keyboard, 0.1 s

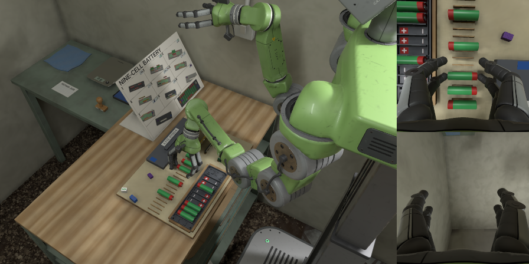R -18 570 1048, -84 18 51, -52 0 -85, 126, tips 18 -74 147, 18 74 147, -18 74 147, -18 -74 147. L -67 1077 769, -22 91 -36, -85 0 52, 59, tips 18 37 146, 18 -37 147, -18 -39 147, -18 39 147. Base. Camera 1120, 0 75 67, 100 0 0

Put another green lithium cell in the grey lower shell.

L> r6 x24 thumb 0 -5 -1 index 0 7 -2 middle 0 7 -2 ring 0 -7 -2
